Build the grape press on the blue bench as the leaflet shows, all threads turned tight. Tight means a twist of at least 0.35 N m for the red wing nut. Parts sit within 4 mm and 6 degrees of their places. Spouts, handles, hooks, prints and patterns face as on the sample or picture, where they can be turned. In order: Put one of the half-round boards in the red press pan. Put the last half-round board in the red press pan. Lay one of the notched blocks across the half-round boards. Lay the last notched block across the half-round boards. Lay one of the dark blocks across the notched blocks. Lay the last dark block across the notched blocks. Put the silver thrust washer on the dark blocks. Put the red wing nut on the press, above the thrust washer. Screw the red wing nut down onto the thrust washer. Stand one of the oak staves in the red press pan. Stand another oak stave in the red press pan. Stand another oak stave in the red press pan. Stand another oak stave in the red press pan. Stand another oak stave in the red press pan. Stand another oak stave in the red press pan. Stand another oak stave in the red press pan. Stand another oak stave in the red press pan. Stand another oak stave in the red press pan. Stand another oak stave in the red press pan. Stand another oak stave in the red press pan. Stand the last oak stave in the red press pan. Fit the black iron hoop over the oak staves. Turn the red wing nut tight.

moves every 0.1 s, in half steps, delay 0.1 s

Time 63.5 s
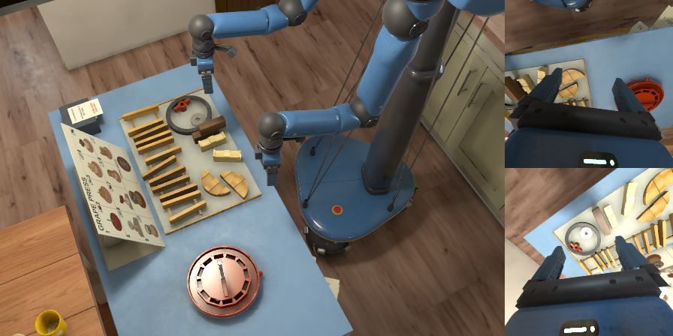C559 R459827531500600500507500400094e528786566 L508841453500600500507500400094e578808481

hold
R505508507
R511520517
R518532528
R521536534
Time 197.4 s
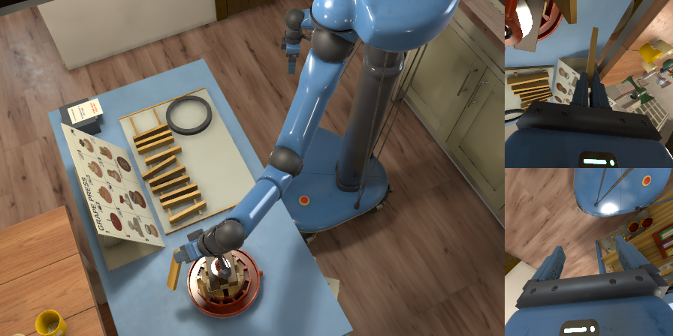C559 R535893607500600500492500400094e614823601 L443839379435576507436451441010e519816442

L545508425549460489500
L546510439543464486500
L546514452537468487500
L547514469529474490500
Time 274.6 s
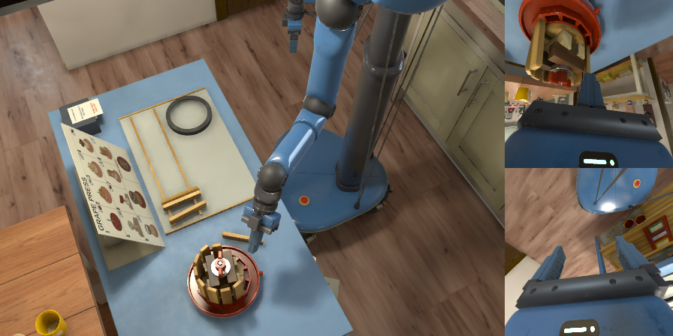C559 R535863607500600500492500400094e614793601 L493843387476577442583486447000e546811490

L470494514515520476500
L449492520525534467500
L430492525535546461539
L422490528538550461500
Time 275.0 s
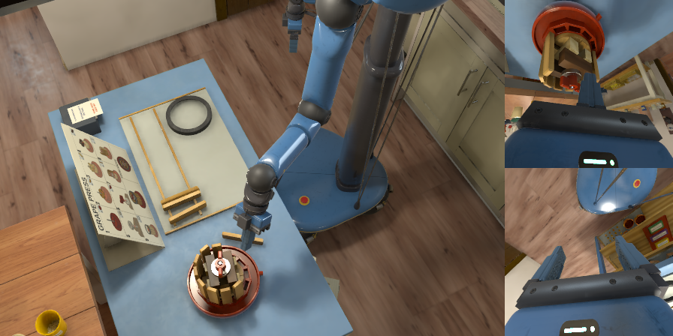C559 R535863607500600500492500400094e614793601 L487842390481587454571480433000e540810482

L426492529540552465500
L438496527539546472500
L454498521532540480500
L472504515524530487500
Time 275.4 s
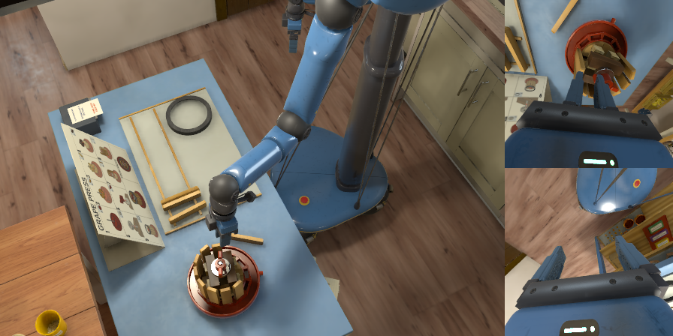C559 R535863607500600500492500400094e614793601 L471841396494599486537489408031e523801465

L487510510516520493500
L493510505508510496500
L499508502
L500516500
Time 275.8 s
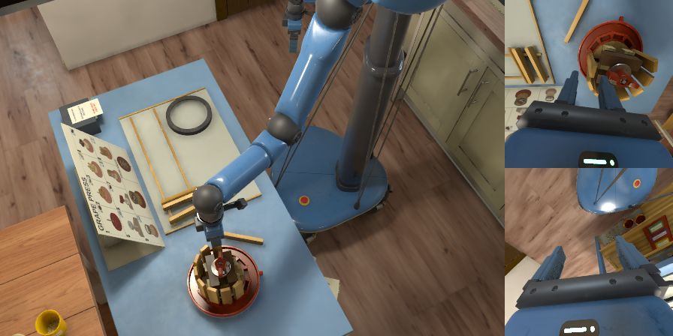C559 R535863607500600500492500400094e614793601 L467843398500600500520500402039e517796459

L500532500
L500540500
L500538500
L500528500
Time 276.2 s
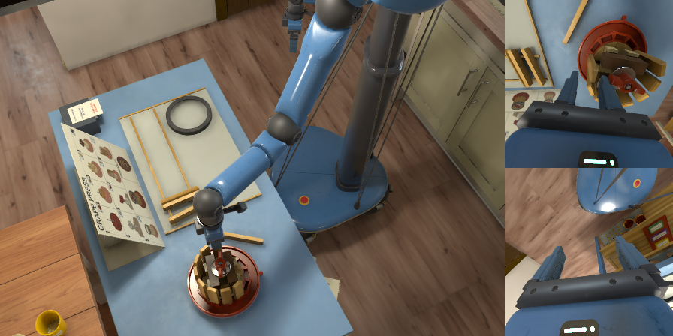C559 R535863607500600500492500400094e614793601 L467849398500600500520500402039e518797459

L500518500
L500508503
L499502507
L498500509
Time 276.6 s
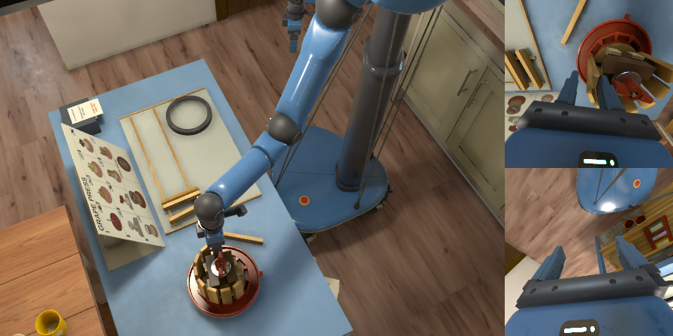C559 R535863607500600500492500400094e614793601 L467854398500600500520500402039e518797459

L498500509
L499500507
hold
L500490500
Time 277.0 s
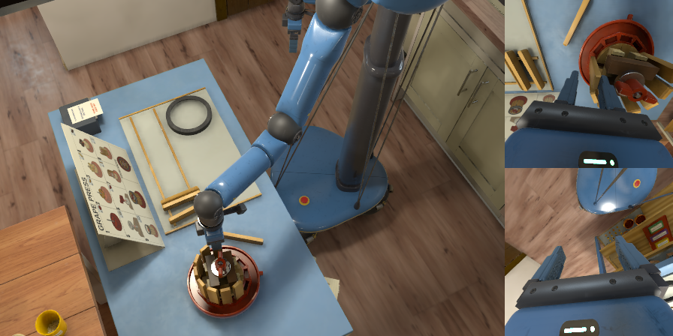C559 R535863607500600500492500400094e614793601 L466854400500600500520500402039e518798461

L500474497
L500460497
L502450501
L500460503
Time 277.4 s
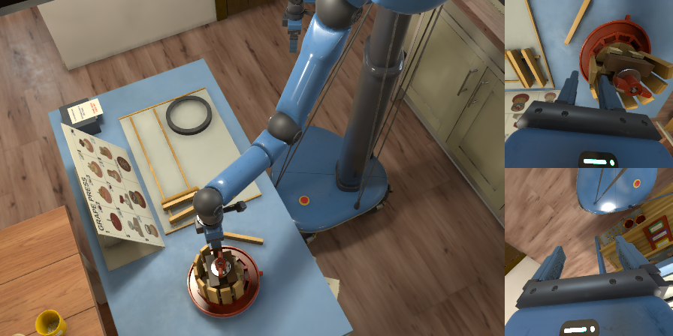C559 R535863607500600500492500400094e614793601 L466849400500600500520500402039e518797460

L499482502
hold
hold
hold
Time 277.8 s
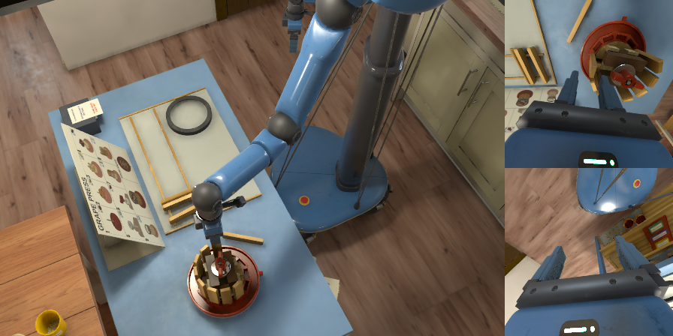C559 R535863607500600500492500400094e614793601 L466843400500600500520500402039e517797460

hold
hold
L503500500
hold
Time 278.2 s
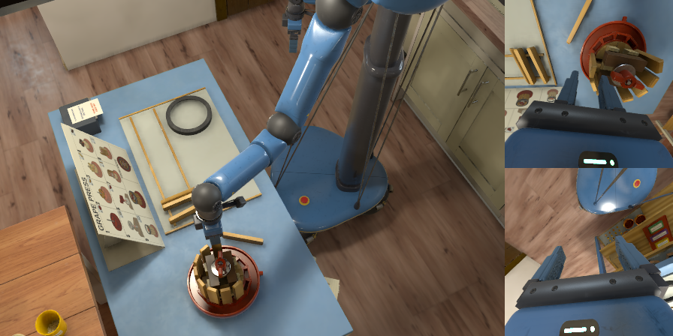C559 R535863607500600500492500400094e614793601 L466844400500600500520500402039e517797460

hold
L500498500
L500494500
L502490501500496503500
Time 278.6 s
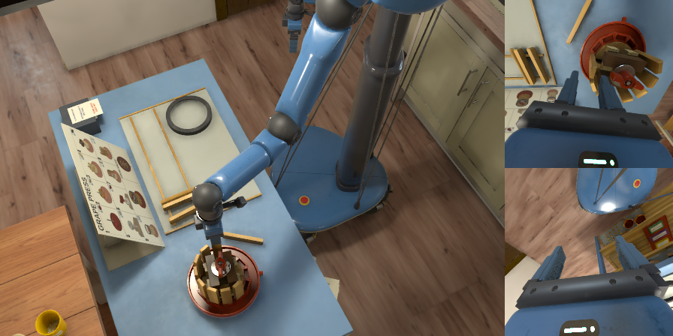C559 R535863607500600500492500400094e614793601 L466844400500600500520500402039e518797460

L509488505504476508500
L516492509506452515500
L525506511510434519500
L531522513515422523482
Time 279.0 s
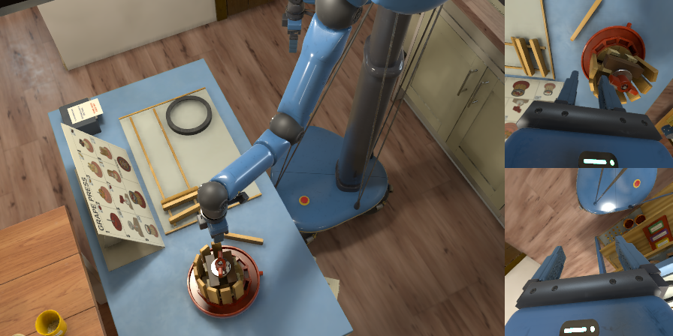C559 R535863607500600500492500400094e614793601 L468842401494600501538504407039e521799461

L535532514518418523500
L537536515523418522500
L536540517529418522500
L537542515531420519500
